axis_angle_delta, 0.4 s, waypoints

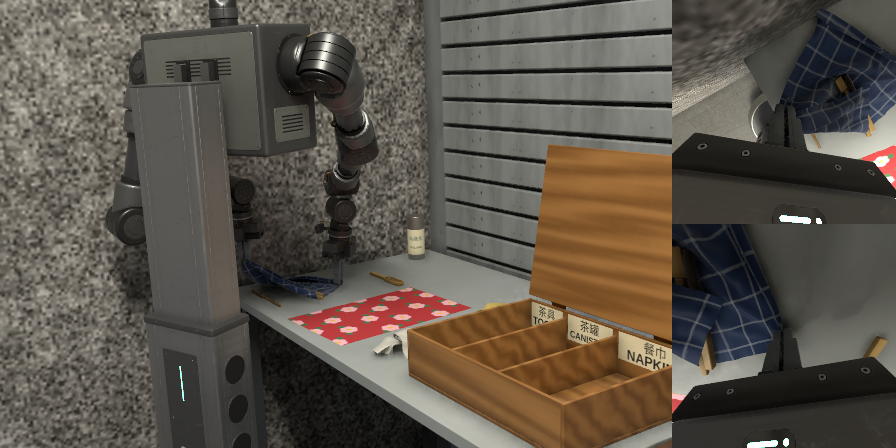R 493 54 19, 0 11 -99, 100 5 0, 2. L 306 234 97, 10 5 -99, 42 -91 0, 3. Base. Camera -1255 -1229 639, 79 58 -21, 58 -81 -6

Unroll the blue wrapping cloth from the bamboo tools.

right position: 0.1 -1.1 0.2; rotation: 0.88 -0.32 -0.36 0.3; gripper: 0.0
left position: 0.0 0.0 0.0; rotation: 0.11 -0.13 -0.98 0.3; gripper: 0.6
base: 0.0 0.0 0.0
